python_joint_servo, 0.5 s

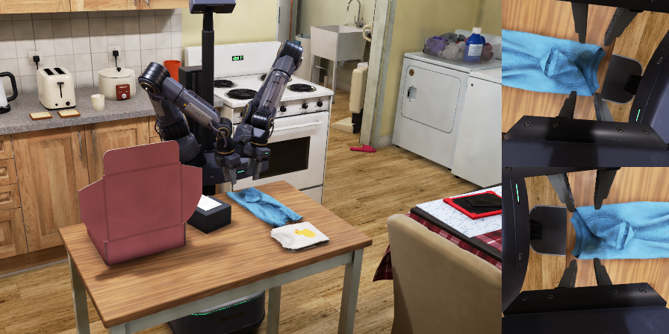R joints 13 33 41 125 -45 45 -38, 334 -73 80, -3 17 -99, 99 16 0, 31. L joints -19 29 12 127 -30 32 -25, 323 35 80, 3 -17 -98, -99 -16 0, 33. Torso joints 536. Base. Camera 2046 -980 943, -80 47 -38, 49 87 3
right.servo_j([0.227, 0.574, 0.717, 2.188, -0.785, 0.779, -0.659])
right.gripper.move(0.031)
left.servo_j([-0.332, 0.500, 0.203, 2.212, -0.515, 0.561, -0.442])
left.gripper.move(0.033)
torso.move(0.536)
base.move(0.000, 0.000, 0.000)

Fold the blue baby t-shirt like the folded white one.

right.servo_j([0.171, 0.679, 0.596, 2.220, -0.948, 0.658, -0.543])
right.gripper.move(0.034)
left.servo_j([-0.378, 0.624, 0.100, 2.241, -0.620, 0.402, -0.362])
left.gripper.move(0.032)
